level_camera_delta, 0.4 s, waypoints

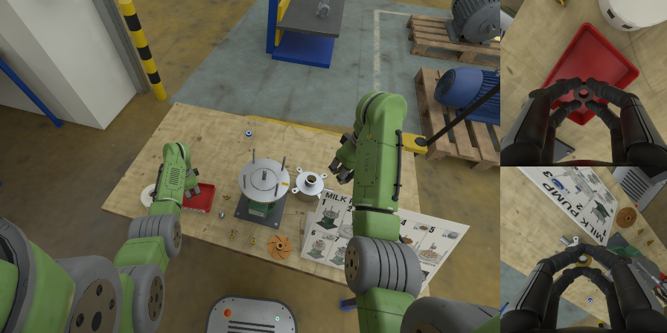R 274 596 372, 0 100 0, -88 0 -47, 0, tips 20 -2 146, 18 5 147, -18 0 145, -18 -6 146. L -239 860 456, 0 100 0, -47 0 88, 5, tips 19 10 146, 18 -10 146, -18 -10 146, -18 10 146. Base. Head 6 56. Camera 1662, 0 83 56, 100 0 0

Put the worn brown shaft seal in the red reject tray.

R500500500t498502499i500493497m500498499r500504499 L501501501500500500495t499494497i501508497m501507497r501492497 B500500500
